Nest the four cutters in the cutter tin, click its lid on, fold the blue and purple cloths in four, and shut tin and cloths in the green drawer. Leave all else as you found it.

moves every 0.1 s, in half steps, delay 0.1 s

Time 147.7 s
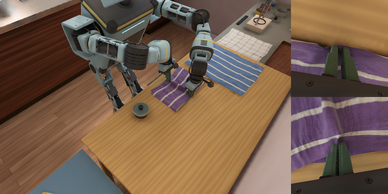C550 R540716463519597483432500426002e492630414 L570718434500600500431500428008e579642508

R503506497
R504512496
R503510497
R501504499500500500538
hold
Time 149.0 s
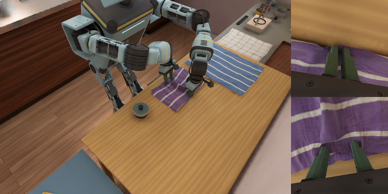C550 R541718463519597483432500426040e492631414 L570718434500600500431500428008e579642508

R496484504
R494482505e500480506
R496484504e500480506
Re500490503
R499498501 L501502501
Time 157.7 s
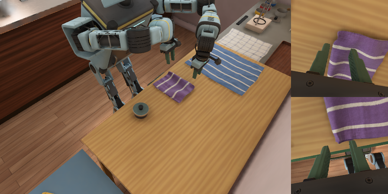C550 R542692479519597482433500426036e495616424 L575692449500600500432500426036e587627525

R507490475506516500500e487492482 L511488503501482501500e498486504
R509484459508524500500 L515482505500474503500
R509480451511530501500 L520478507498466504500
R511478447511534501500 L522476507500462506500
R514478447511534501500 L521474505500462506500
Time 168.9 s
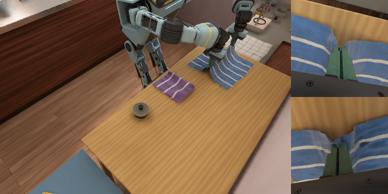C550 R603698484501600500427501568002e531625458 L651698536500600499573499432002e652623613

R451422542 L453420543
R448426544 L448426547e489460548
R445430547 L444430548
R442436550 L441436551
R440442552 L438440554
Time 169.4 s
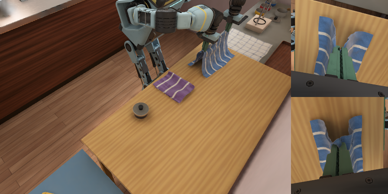C550 R589678496500600500426500568002e522611458 L637678548500600500574500432002e649614626

R438446554 L438446557
R438452554e473458509 L438450557e485476546
R442456550 L441454551
R454466539 L453464540501498501500e493496528
R470478527 L469478528e501510516
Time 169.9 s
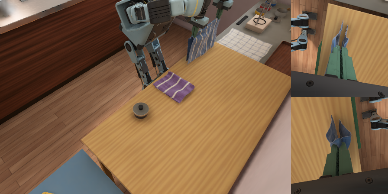C550 R573665511500600500426500567002e515601459 L621664563500600500573500432002e646610637

R487490512 L485490513501500501500e502508509
R497496503 L496496504e500502500
hold
hold
hold
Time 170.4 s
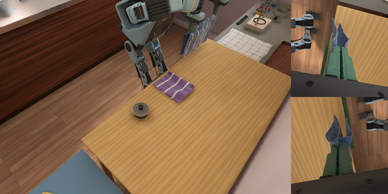C550 R570663513500600500426500568002e515600460 L618662565500600500574500432002e646611637

hold
R512514489 L512514489
R525532477 L527532476
R540550464 L543552464
R550564454 L552566456
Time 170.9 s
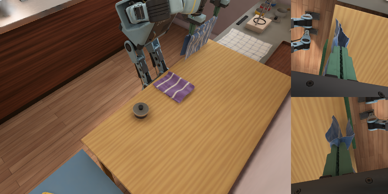C550 R574667510500600500426499568002e517605458 L621667562499600500574501433002e648614634

R553574451 L553574451
R555580450e527544494 L553578451e515528460
R553580449 L555578453e510522458
R553580451 L555580453
R553580451 L553580451
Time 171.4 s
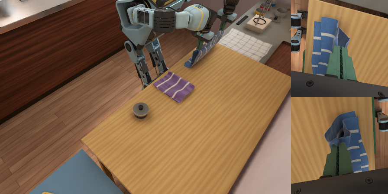C550 R588687496499600500426499568002e525618457 L636687549499600500574501433002e652622622

R555580450 L553580451
R553578451 L556578452
R550578451 L555578453
R546568455 L549568458
R541556462 L543556464500502497500
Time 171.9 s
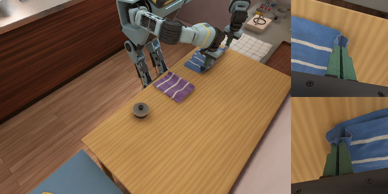C550 R602709484499600501426499568002e534633459 L650708536499600500574501433002e653633609

R534542469 L535540470
R525530474 L525528477
R515516484499500499500 L515514487e497502481
R505506493499500499534 L506506497500498500534
R500500500
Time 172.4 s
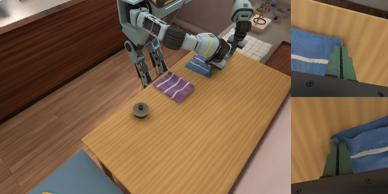C550 R609717477500600500426500568002e537638461 L657717530500600500574500432002e652636603

hold
hold
hold
hold
R500500500
hold
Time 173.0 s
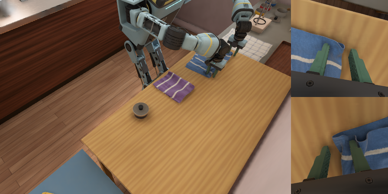C550 R609717477500600500426500568036e537638461 L657717530500600500574500433036e652636603

hold
R500478500 L500478497
R500456503500498500510e497468500 L500456497500502500510
R496444517497488500500 L493444493500512500500
R491450532496478501500 L485452487500524500500
R491468543496470501500 L481470479500532500500
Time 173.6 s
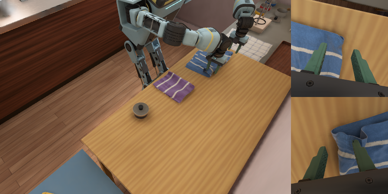C550 R608707481500600498421501561046e537631461 L655707528500600500568500426046e652632603

R491488549494464500500 L480490478500536500500
R491498549494462500500 L481498476500536500500
R491498549494462500500 L480498478501536501500
R489498548494464500500 L481498479501538501500
R489498548492464500500 L481498479500538500500
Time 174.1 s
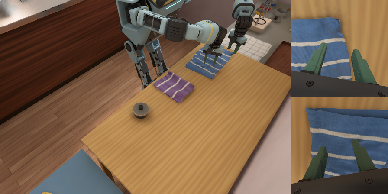C550 R605705494502600493405504530046e539628464 L650705522500600500538500408046e651632597

R491498546492464500500 L481498479499536501500
R491498546494464500500 L481498479499536501500
R491498546494462500500 L481500479500538500500
R491496546494462500500 L481498479500538500500e493496477
R491496546494464500500e516482521 L481498479501536501500
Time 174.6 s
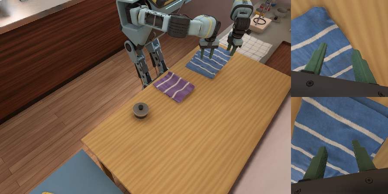C550 R603704507506599487400506495046e543626468 L645705517500600500504500400046e649632592

R491498546494464500500e516486521 L482498481500536500500
R492498548493464501500e517488522 L481498479500536500500
R492498548493464501500 L481498479500536500500
R492498548494462500500 L481498479501536501500
R491498549494462500500 L481498479501538501500
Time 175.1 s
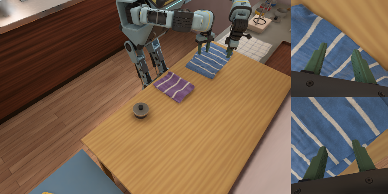C550 R601704520511598484408504461046e548623474 L639704511500600500470500405046e647633586

R491498549493464498500 L480498478500538500500
R491498549493464498500 L480498478500536500500
R491496549494464500500 L481498479500536500500
R491496549494466500500 L481498479500534500500
R493498539494474500500 L485500484500526500500
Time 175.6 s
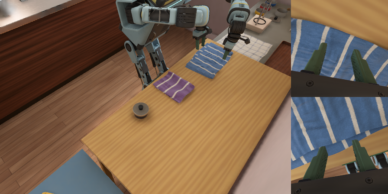C550 R598703533518597483426501432046e553621481 L634703505500600500439500421046e644634581

R495500527497482500500 L489500488500518500500
R498500513499490501500 L496500493500510500500
hold
hold
R500500500
R500502500 L500502500
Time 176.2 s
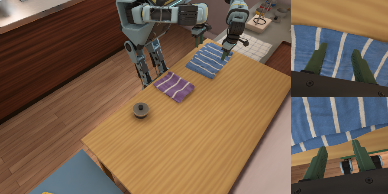C550 R597703537519597482433500426046e554621484 L633703504500600500432500426046e643634579

R505514493 L500514497
R508530485 L500530494
R510544478 L499546490
R511552476 L501550489
R509544483 L500544492
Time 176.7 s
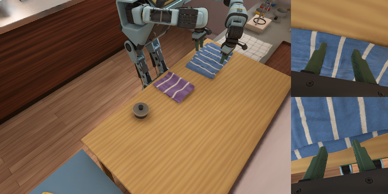C550 R599712533519597482433500426046e555626482 L633712502500600500432500426046e642639576

R503534492 L502532496
R500526497 L500524500
R500522500 L500520500
R500512500 L500512500
R500504500501500499494 L500506500500500500494
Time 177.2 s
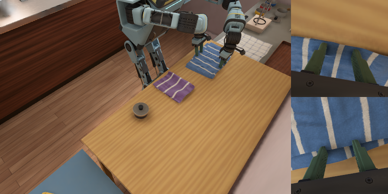C550 R600718532519597482432500426046e555630482 L633718501500600500433500426046e642643575

Re500498500
R500504500500500500490 L500506503501500501490e500496500
R500504500500502500493
R500504500500502500490 L503504503501502499494
hold
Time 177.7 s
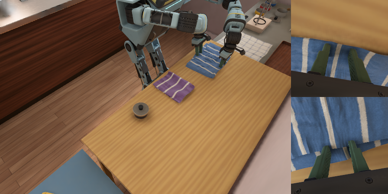C550 R600718532519596482432500427027e555630482 L632718501500600499432499427028e642642575

R500504500501500501496 L501504501501500499494
hold
R500504500500500500494 L503504503501502501494
hold
R500502500500502500493 L501504501501500499494
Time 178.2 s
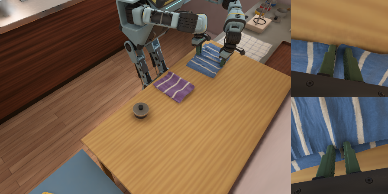C550 R600718532519597482432500427017e555630482 L633718501499600499431499427016e642642575

L501504501501500499500
R500502500500500500497 L501504501501500499497
R500502500500500500500 L501504501500500500500
R501502501500500500495 L501504501
hold
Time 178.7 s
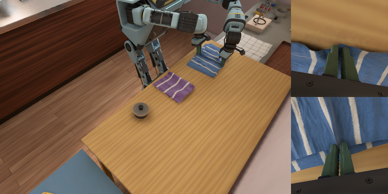C550 R600718532519596482431500427003e555630482 L633718501500600499431500427007e642642575

R500502500503502500500
hold
R500502500500500500500
hold
hold
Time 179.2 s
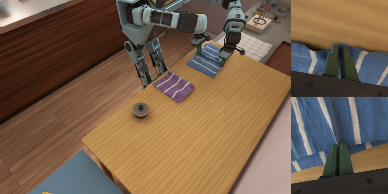C550 R600718532519597482431501428003e555630482 L633718501500600499431500427007e642642575

R500488500500498500500 L501490501
R501470501499496501500 L501474504500496500500
R504450507 L502452509500496500495
R504436516 L505436514
R505422520 L508424520
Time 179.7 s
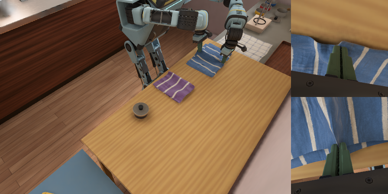C550 R601708533519597482432500427003e554624482 L633709503500600500432500426001e643637578

R507414523 L507414523
R509412524e494450514 L509410524
R509412524 L509412524
R510414523 L507414523
R508422520 L506422522
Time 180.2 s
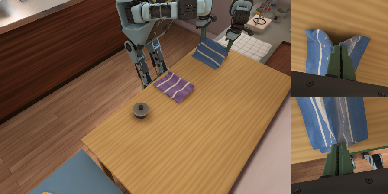C550 R603684540519597483432500427003e552612486 L635685510500600499432500427001e646624587

R506440516 L506440516
R504460510 L504460510501498501500
R503480506 L503480506
L501494501
hold
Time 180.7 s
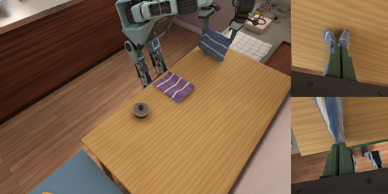C550 R603675543519597483432500427003e552608488 L636675512500600500433500426001e646620589

hold
hold
hold
R499502499
hold
